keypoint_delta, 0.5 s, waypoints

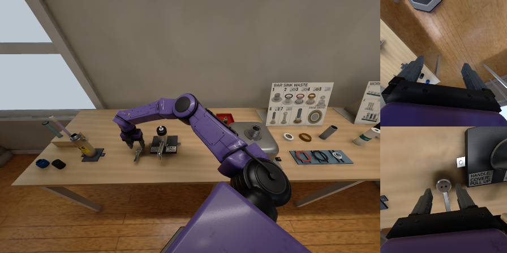R -307 604 437, 0 100 0, 100 0 2, 58. L -545 266 -36, 0 100 0, -69 0 -73, 94. Base. Head -46 45. Camera 666, 0 71 70, 100 0 0

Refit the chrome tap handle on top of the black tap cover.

R501546500500499501500500501 L500500500 B500500500
